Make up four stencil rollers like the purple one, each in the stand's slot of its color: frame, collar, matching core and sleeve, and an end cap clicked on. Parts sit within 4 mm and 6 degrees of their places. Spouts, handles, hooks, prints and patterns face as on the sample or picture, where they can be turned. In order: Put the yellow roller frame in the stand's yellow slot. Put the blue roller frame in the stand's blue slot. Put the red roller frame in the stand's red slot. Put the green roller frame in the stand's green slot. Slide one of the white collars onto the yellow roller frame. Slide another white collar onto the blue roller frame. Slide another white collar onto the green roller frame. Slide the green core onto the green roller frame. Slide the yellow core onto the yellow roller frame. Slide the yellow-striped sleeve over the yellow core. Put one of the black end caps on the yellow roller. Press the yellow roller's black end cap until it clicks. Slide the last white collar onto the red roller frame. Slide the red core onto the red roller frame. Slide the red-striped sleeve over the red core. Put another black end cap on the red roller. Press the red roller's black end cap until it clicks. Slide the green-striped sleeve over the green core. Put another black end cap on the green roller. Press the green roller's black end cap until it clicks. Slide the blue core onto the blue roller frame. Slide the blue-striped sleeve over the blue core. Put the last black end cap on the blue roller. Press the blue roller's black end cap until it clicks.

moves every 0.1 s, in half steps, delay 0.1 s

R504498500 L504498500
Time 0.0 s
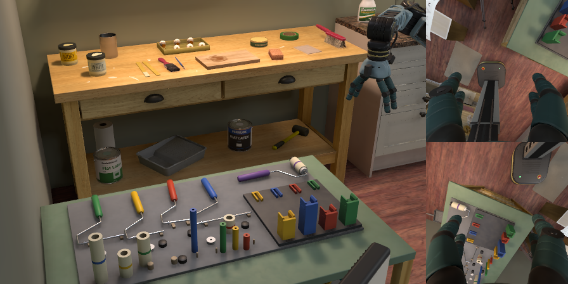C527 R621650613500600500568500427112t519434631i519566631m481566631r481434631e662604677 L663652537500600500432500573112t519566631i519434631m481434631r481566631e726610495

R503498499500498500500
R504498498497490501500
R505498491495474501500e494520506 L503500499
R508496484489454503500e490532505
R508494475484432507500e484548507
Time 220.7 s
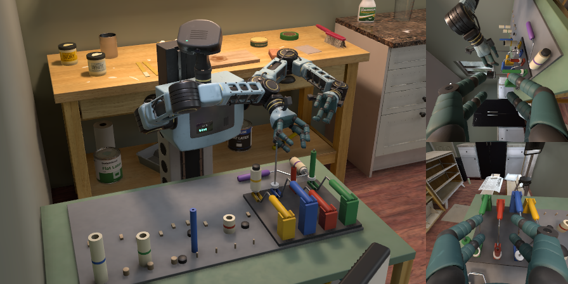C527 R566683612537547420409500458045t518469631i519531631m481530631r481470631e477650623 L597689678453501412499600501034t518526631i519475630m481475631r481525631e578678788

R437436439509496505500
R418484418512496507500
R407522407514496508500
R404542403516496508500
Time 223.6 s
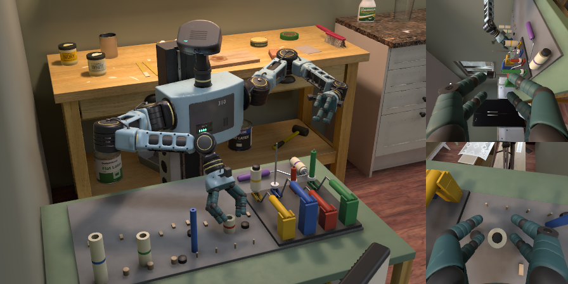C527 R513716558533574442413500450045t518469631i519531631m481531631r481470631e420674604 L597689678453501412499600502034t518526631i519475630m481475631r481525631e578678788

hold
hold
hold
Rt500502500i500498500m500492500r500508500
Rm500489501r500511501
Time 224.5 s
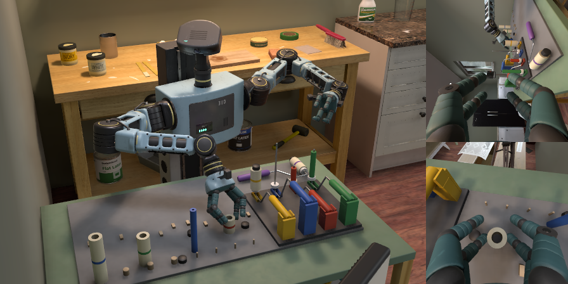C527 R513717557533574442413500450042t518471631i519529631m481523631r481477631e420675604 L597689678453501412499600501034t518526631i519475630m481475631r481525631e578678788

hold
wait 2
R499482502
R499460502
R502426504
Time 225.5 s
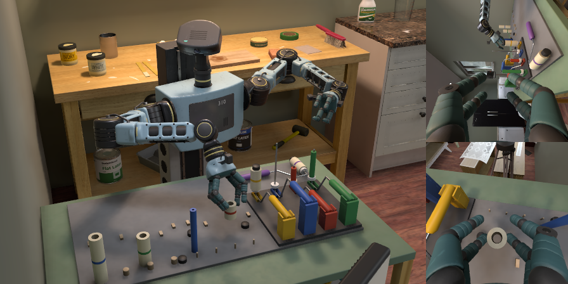C527 R515703559533574442413500450042t518471631i519529631m481522631r481477631e421670605 L597689678453501412499600501034t518526631i519475630m481475631r481525631e578678788

R567400568e566440507
R572408574500496500500e574444509
R575412578
R576414579500496500500
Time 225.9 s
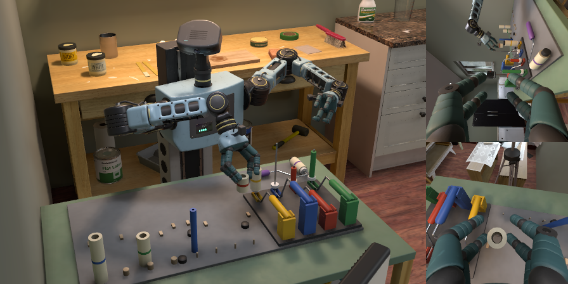C527 R525686569534574442414500449042t518471631i519529631m481522631r481477631e431661606 L597689678453501412499600501034t518526631i519475630m481475631r481525631e578678788

R575412580500496500500
R577416581500496500500
R579420582
R583432587499496497500
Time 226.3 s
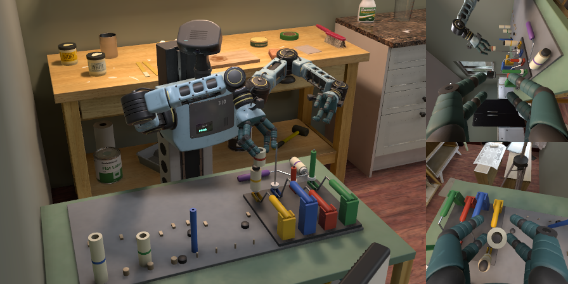C527 R538672582535575443415500448042t518471631i519529631m481522631r481477631e445652609 L597689678453501412499600501034t518526631i519475630m481475631r481525631e578678788

R586446589499494497500
R587472592
R588500590500494500500
R579538582
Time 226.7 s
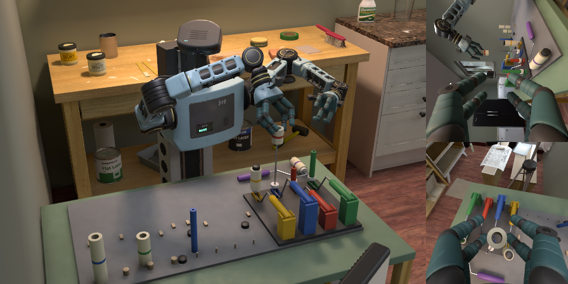C527 R552662596536575444416500446042t518471631i519529631m481522631r481477631e461646617 L597689678453501412499600501034t518526631i519475630m481475631r481525631e578678788

R565570570e557508522
R546592551
R531598535499498497500
R515596521
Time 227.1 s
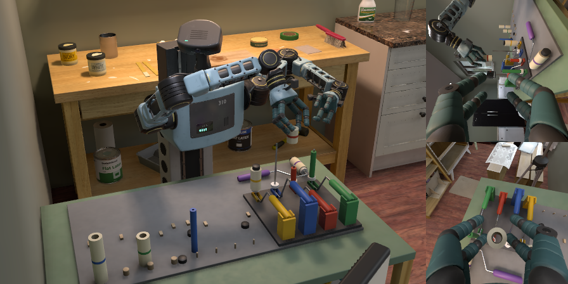C527 R565671608537575445417499444042t518471631i519529631m481522631r481477631e471646621 L597690678453501412499600501034t518526631i519475630m481475631r481525631e578678788

R507588511
R501574505
R498558503
R496536502
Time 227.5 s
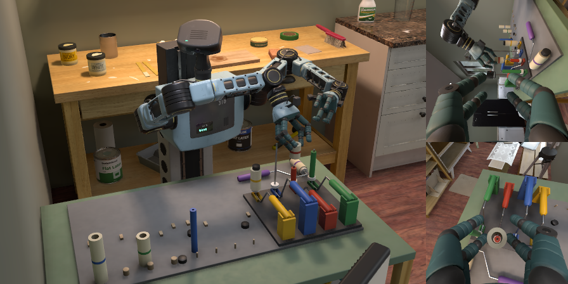C527 R567686611538574444417500444042t518471631i519529631m481522631r481477631e473650619 L597690678453501412499600502034t518526631i519475630m481475631r481525631e578678788

hold
hold
R497500501
hold
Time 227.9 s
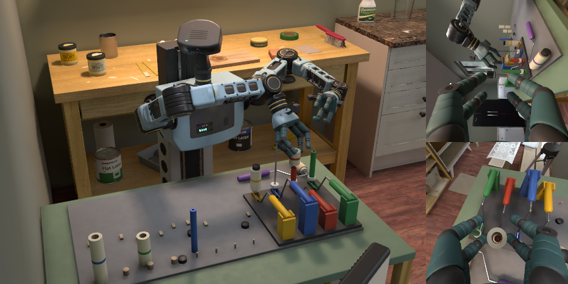C527 R567691611538574445417500444042t518471631i519529631m481522631r481477631e473652618 L597689678453501412499600501034t518526631i519475630m481475631r481525631e578678788

hold
R498506499500498500500
R498512499
R497518498
R496522500
R497522501
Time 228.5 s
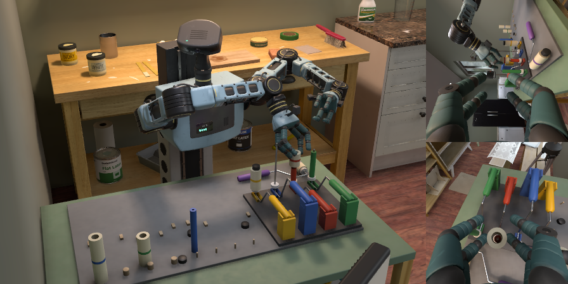C527 R567693611538574445418500443042t518471631i519529631m481522631r481477631e473653617 L597689678453501412499600501034t518526631i519475630m481475631r481525631e578678788

R497522501
R497522501
R497520501
R498516499
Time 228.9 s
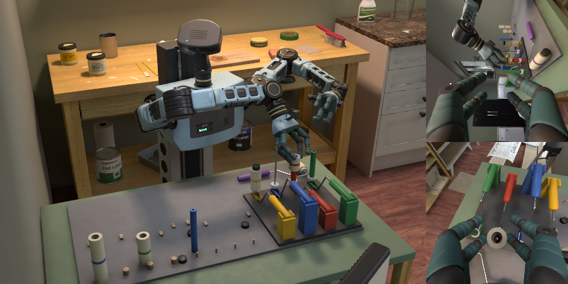C527 R567696611538574445418500443042t518471631i519529631m481522631r481477631e473654617 L597689678453501412499600501034t518526631i519475630m481475631r481525631e578678788

hold
hold
hold
hold
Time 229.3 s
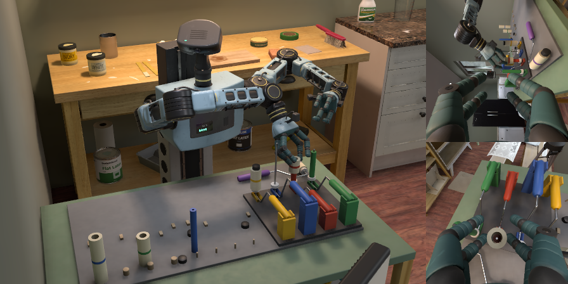C527 R567698611538574445418500443042t518471631i519529631m481522631r481477631e474654616 L597689678453501412499600501034t518526631i519475630m481475631r481525631e578678788

R497512501
R497526501
R497540501
R499548502
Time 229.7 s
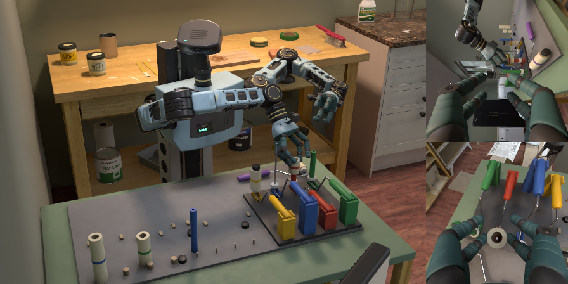C527 R567700611538574445418500443042t518471631i519529631m481522631r481477631e474655616 L597689678453501412499600501034t518526631i519475630m481475631r481525631e578678788

R499546502
R500538500
R498526499
hold
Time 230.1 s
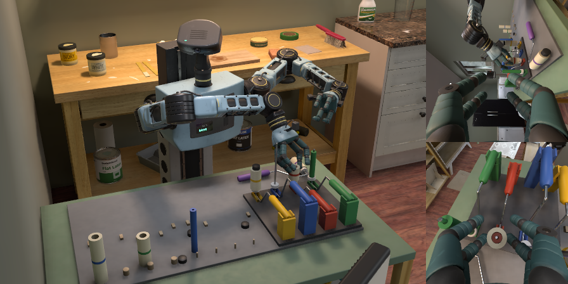C527 R568706611538574445418500443042t518471631i519529631m481522631r481477631e475657615 L597689678453501412499600501034t518526631i519475630m481475631r481525631e578678788

R496502500
R497498501
R497496501
hold
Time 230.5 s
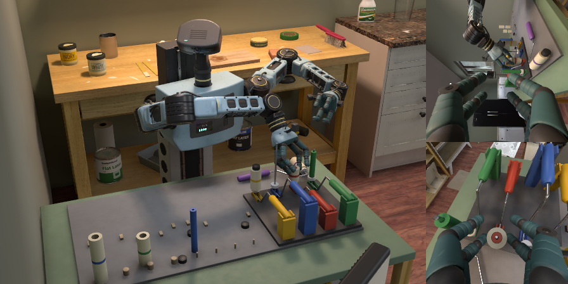C527 R567707611538574445418500443042t518471631i519529631m481522631r481477631e475658615 L597689678453501412499600501034t518526631i519475630m481475631r481525631e578678788

hold
Rm500487496r500514496
R497496501m500495499r500505499
R497492501t500499500i500501500m500501500r500499500
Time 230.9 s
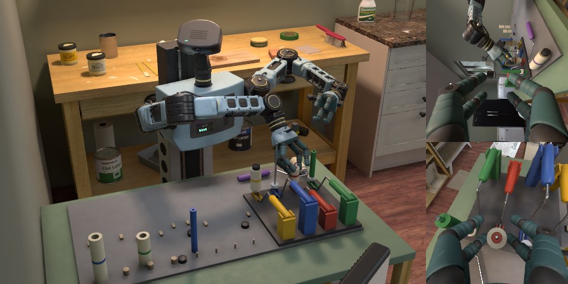C527 R567707611538574445418500443042t518471631i519529631m481522631r481477631e475657615 L597689678453501412499600501034t518526631i519475630m481475631r481525631e578678788

R497484501t500496500i500504500m500503500r500497500
R497470501t500497500i500503500m500504500r500496500
R497454501i500502500
R497428501m500506500r500494500
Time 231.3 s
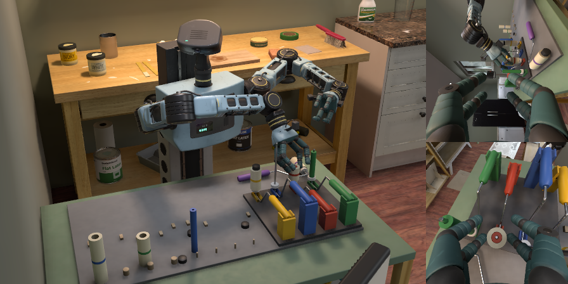C527 R567705611538574445418500443047t518468631i519531631m481525631r481474631e474657615 L597689678453501412499600501034t518526631i519475630m481475631r481525631e578678788

R497402501
R497380501
R496372500m500503500
R483376485498500499500
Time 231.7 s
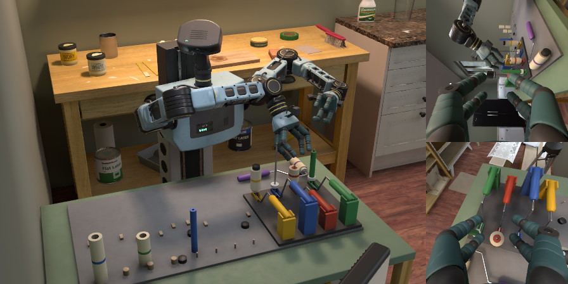C527 R567691611538574445418500443047t518468631i519532631m481530631r481469631e473652618 L597689678453501412499600501034t518526631i519475630m481475631r481525631e578678788

R466392468495502497500m500501500
R444434441491504495500
R425482422490504494500e422496467
R416520410490506494500
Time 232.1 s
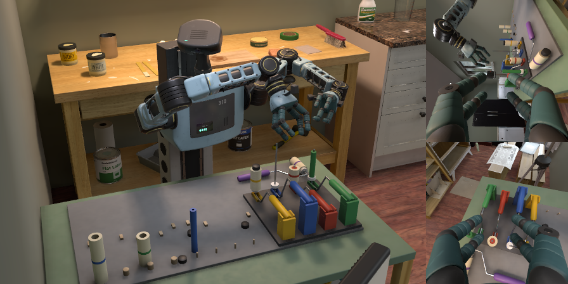C527 R563673607539573444417500444047t518468631i519532631m481531631r481469631e469647619 L597689678453501412499600501034t518526631i519475630m481475631r481525631e578678788

R413544408490506494500
R415560412490506494500
R419568414490504494500
R421576418490504494500
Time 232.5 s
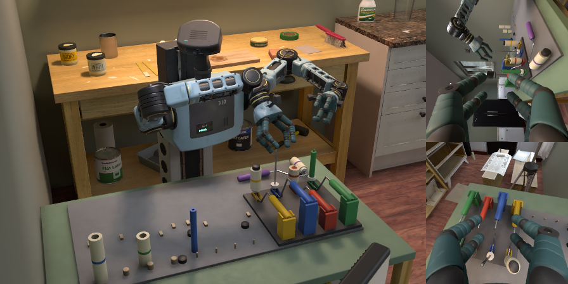C527 R550678591540568438416500446047t518468631i519532631m481531631r481469631e453650611 L597689678453501412499600501034t518526631i519475630m481475631r481525631e578678788

R424582421491504495500
R428588426490506497500
R431592428490506497500
R435594433491504495500e438548486
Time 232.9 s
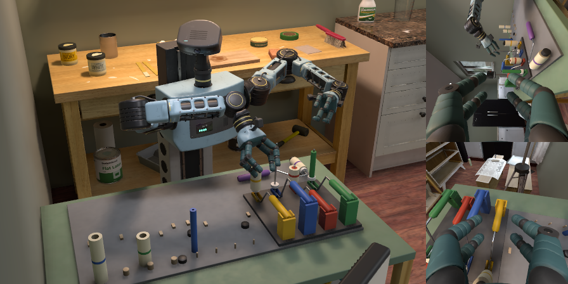C527 R538691578541563433415500448047t518468631i519532631m481531631r481469631e439659606 L597689678453501412499600501034t518526631i519475630m481475631r481525631e578678788

R439592438493504496500
R449590449495502497500
R457586458495502497500
R472574474497502498500
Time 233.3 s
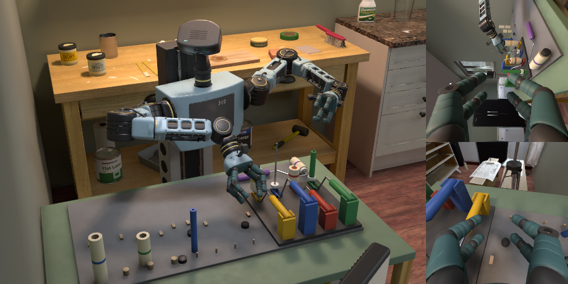C527 R528706567540559430413500450047t518468631i519532631m481531631r481469631e430667604 L597689678453501412499600501034t518526631i519475630m481475631r481525631e578678788

R483558485
R491536495
hold
hold
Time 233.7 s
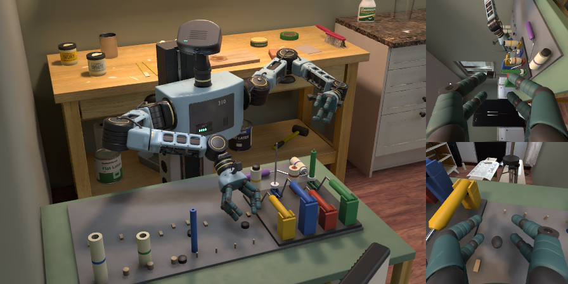C527 R525717563540557429413500451047t518468631i519532631m481531631r481469631e427672602 L597689678453501412499600502034t518526631i519475630m481475631r481525631e578678788

hold
hold
R499512502t500503500i500496500m500496500r500504500
R499526502t500511498i500483496m500483496r500517496
R499536502t500504500i500494499m500494499r500507499
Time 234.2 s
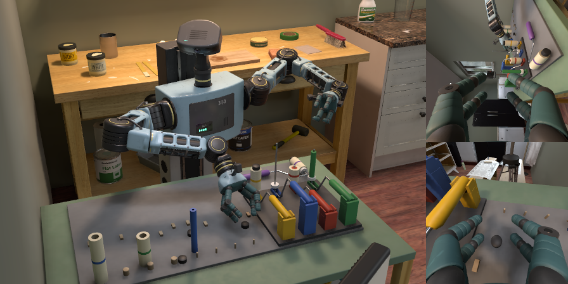C527 R525718563540557429413499451046t518469631i519531631m481531631r481469631e427672602 L597689678453501412499600501034t518526631i519475630m481475631r481525631e578678788

R498536503t500513497i500481495m500481495r500520495
R498524503t500497501i500506502m500506502r500494502
Rr500492502
Rm500512503r500488503
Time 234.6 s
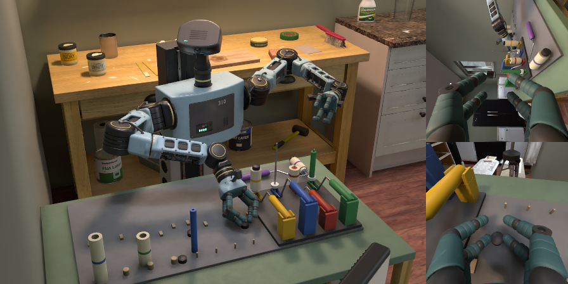C527 R525723563540557429413500451022t518479629i519517629m481517629r481483629e428675602 L597689678453501412499600502034t518526631i519475630m481475631r481525631e578678788

Rm500506501r500494501
Rm500502500
hold
Rt500505500i500495500m500493501r500508501
Rr500507501
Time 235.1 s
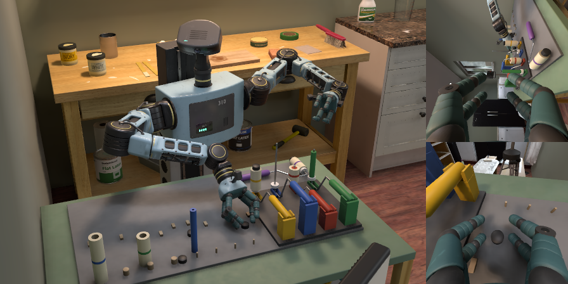C527 R525724564540557429413499451039t518473631i519527631m481528631r481472632e428675602 L597689678453501412499600501034t518526631i519475630m481475631r481525631e578678788

Rm500493501r500508501
Rm500492500r500509500
Rm500491500r500510499
Rm500491499r500510499
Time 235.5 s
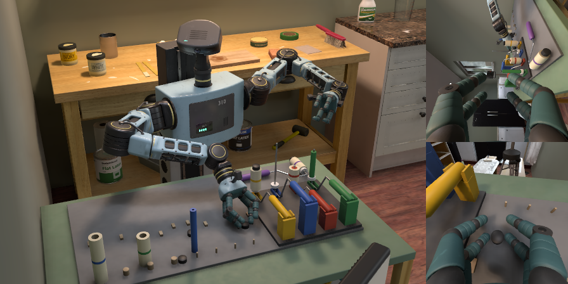C527 R525724564540557429413499451029t518477631i519523631m481520632r481481633e428675602 L597689678453501412499600501034t518526631i519475630m481475631r481525631e578678788

Rm500490499r500511498
Rm500489498r500511497
hold
R498500499
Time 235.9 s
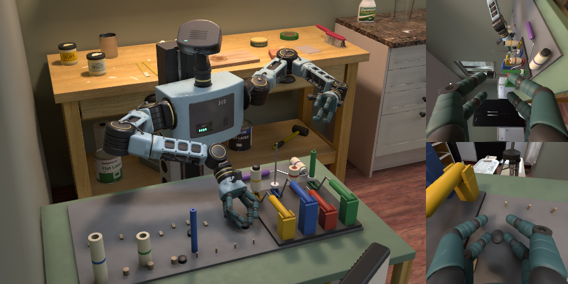C527 R525724564540557429413499451029t518477631i519522631m481519634r481483633e428675602 L597689678453501412499600501034t518526631i519475630m481475631r481525631e578678788

hold
hold
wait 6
R499484502
R502464504e500480504
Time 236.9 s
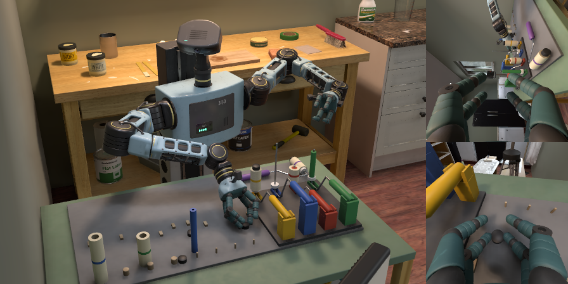C527 R525724563540557429413499451029t518477631i519522631m481519634r481483633e428675602 L597689678453501412499600501034t518526631i519475630m481475631r481525631e578678788

R511432516499502497500e512466507
R525410532
R538396549500506500500
R548392559500506500500
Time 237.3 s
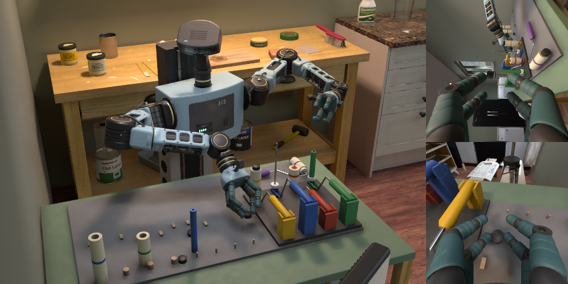C527 R527713566540557428413500451029t518478631i519522631m481519634r481483633e429671602 L597689678453501412499600501034t518526631i519475630m481475631r481525631e578678788

R555394568500506500500
R556396571500506500500
R558396574500508500500e578438526
R559398573500508500500e581438532
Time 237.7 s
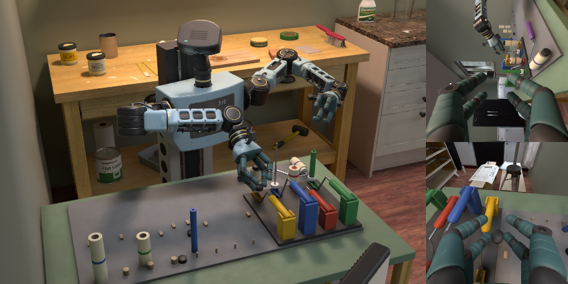C527 R536696577537557427411500455029t518478631i519522631m481519634r481483633e439662604 L597689678453501412499600501034t518526631i519475630m481475631r481525631e578678788

R560398575500508500500
R561402577500508500500
R562406579500508500500
R565414581499508497500
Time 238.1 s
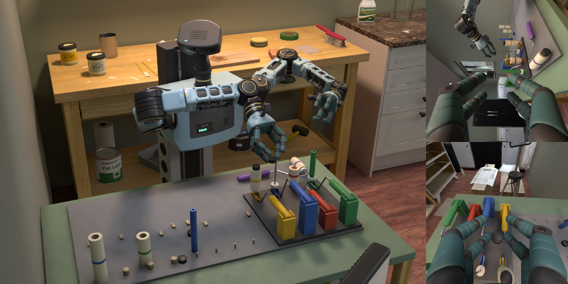C527 R547679589533557425409500459029t518478631i519522631m481519634r481483633e452652610 L597689678453501412499600501034t518526631i519475630m481475631r481525631e578678788

R571442587499508497500
R575476592499508497500
R570524586498508499500
R559564573498506499500
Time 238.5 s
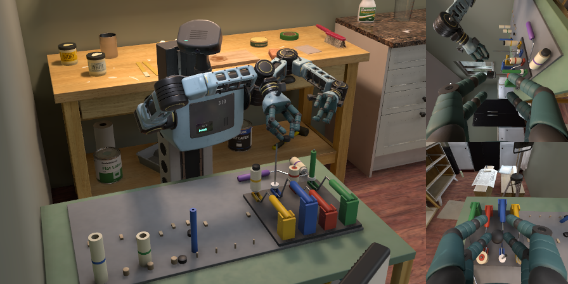C527 R559671603530557424407500464029t518478631i519522631m481519634r481483633e468646620 L597689678453501412499600501034t518526631i519475630m481475631r481525631e578678788

R541588552500504500500
R524596533
R512594519
R504588509
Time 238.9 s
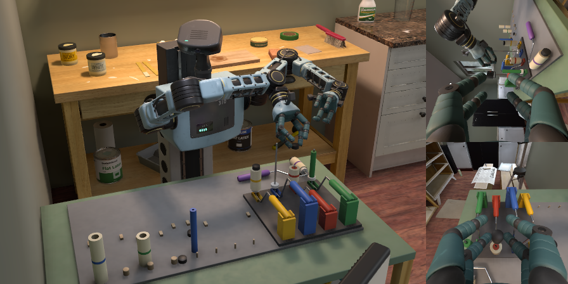C527 R566685612527557423406500466029t518478631i519522631m481519634r481483633e479649625 L597690678453501412499600502034t518526631i519475630m481475631r481525631e578678788

R500574504
R499558502
R497536501
hold
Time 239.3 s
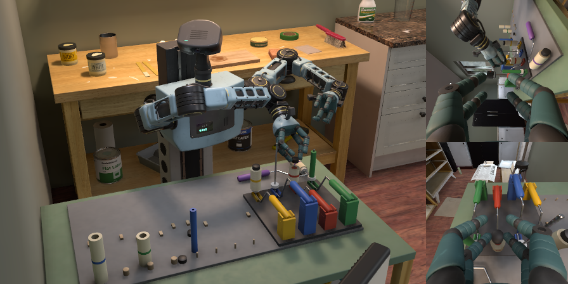C527 R567697613528557423406500466029t518478631i519522631m481519634r481483633e482654623 L597690678453501412499600502034t518526631i519475630m481475631r481525631e578678788

hold
hold
R497498501
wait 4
R497496501
hold
hold
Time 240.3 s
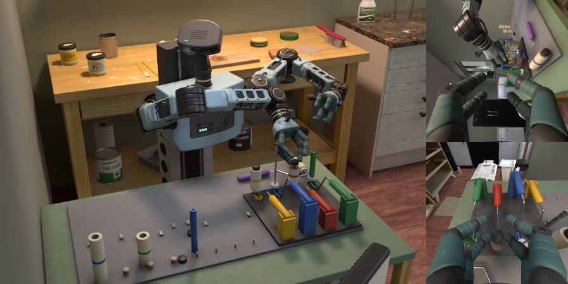C527 R567698613528557423406500466029t518478631i519522631m481519634r481483633e483655623 L597689678453501412499600501034t518526631i519475630m481475631r481525631e578678788

hold
R497500501
R495504501498502499500
R495508501
R495512501
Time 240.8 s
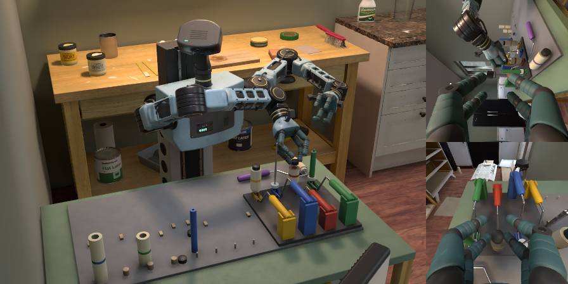C527 R567698613528557423406500466029t518478631i519522631m481519634r481483633e483655623 L597689678453501412499600501034t518526631i519475630m481475631r481525631e578678788

R497512501
R497512501
R497512501
R497512501
